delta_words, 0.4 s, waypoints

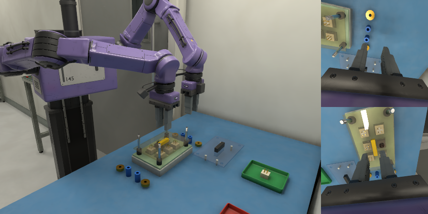R 16 324 698, 0 100 0, -77 0 64, 26. L 130 319 837, 0 100 0, 64 0 77, 33. Base. Camera 457, 0 35 94, 100 -1 0

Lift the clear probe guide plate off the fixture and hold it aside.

R down 13 away 1 tipaway 0 L right 0 B500500500
